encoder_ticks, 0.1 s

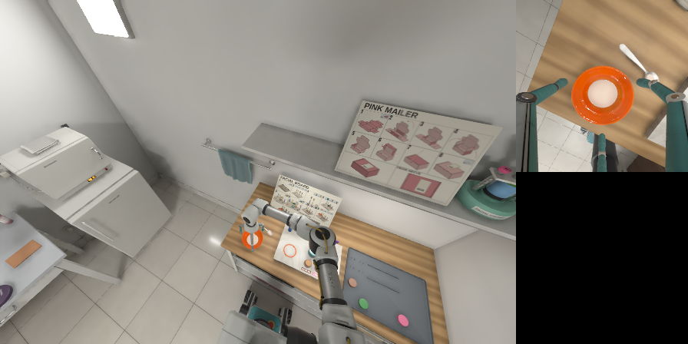R joints 79 -7 -103 67 -97 75 -8, 439 220 61, 0 0 -100, -9 -100 0, 152, tips 0 -82 200, 71 41 199, -71 41 200. Torso joints 440. Base. Camera 56 27 1164, 62 24 -75, 36 -93 0
2943,1964,881,2812,946,2907,1955,152,0,-82,200,71,41,199,-71,41,200,440,0,0,2048

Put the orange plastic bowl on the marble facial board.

2934,1962,877,2802,942,2900,1949,152,0,-83,200,71,41,200,-72,41,200,440,0,0,2048
